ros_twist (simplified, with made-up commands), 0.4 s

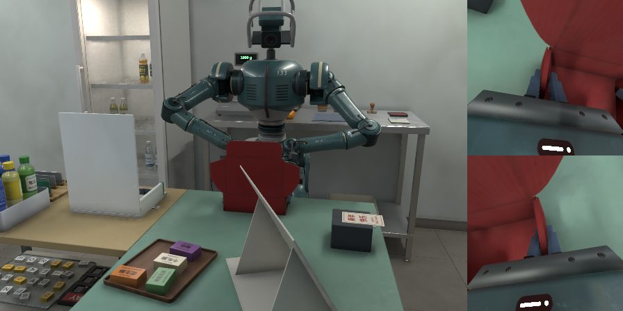R 496 -81 24, 65 0 -76, 3 -100 3, 10. L 488 126 41, 68 0 -73, 3 -100 3, 18. Base. Camera 1801 267 559, -94 -23 -26, -24 97 -1

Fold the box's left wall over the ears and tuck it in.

right_twist: {linear: {x: 0.000, y: 0.000, z: 0.000}, angular: {x: 0.00, y: 0.00, z: 0.00}}
right_gripper: {position: 0.009}
left_twist: {linear: {x: -0.001, y: -0.011, z: 0.001}, angular: {x: -0.01, y: 0.00, z: 0.00}}
left_gripper: {position: 0.033}
cmd_vel: {linear: {x: 0.000, y: 0.000}, angular: {z: 0.000}}
